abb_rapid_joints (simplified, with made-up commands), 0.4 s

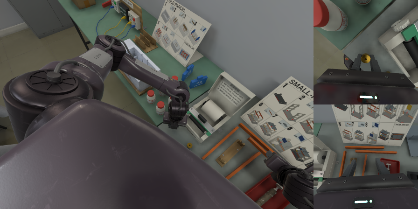R joints 64 72 -99 126 -26 -53 -64, 465 -246 197, 64 -5 -76, -7 -100 0, 59. L joints 58 41 -100 98 -60 -27 -6, 366 160 37, 0 -1 -100, 53 -85 1, 26. Torso joints 873. Base. Camera 105 43 766, 36 33 -87, 67 -75 0
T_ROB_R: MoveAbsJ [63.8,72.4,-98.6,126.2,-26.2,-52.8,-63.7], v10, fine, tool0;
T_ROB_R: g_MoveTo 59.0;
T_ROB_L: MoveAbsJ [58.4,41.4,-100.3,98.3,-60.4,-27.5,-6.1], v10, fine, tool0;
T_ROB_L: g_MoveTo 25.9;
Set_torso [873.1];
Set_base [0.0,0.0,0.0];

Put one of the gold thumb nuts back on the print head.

T_ROB_R: MoveAbsJ [63.7,72.3,-98.6,126.0,-25.9,-52.6,-63.9], v10, fine, tool0;
T_ROB_L: MoveAbsJ [62.6,41.3,-91.4,106.1,-75.9,-25.0,52.5], v300, fine, tool0;
T_ROB_L: g_MoveTo 0.3;
Set_torso [873.9];
Set_base [-0.1,-0.1,0.0];
